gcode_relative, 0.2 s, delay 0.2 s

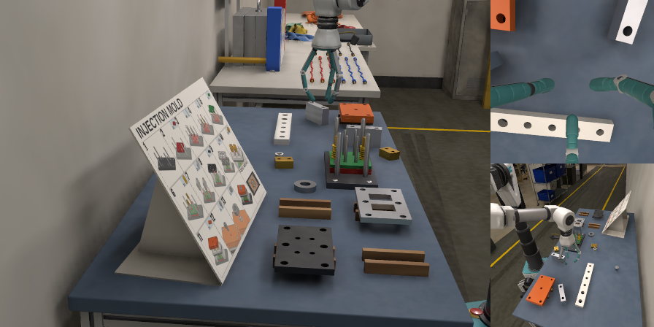R 422 -445 120, 0 1 -100, 68 73 1, 47, tips 0 -30 199, 26 15 199, -26 15 199. Base. Camera 1092 1216 532, -24 -91 -33, -97 25 1

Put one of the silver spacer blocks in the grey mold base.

G91 G1 X-10.1 Y-36.9 Z-7.7 A0.3 B0.2 C-7.9 S47.0
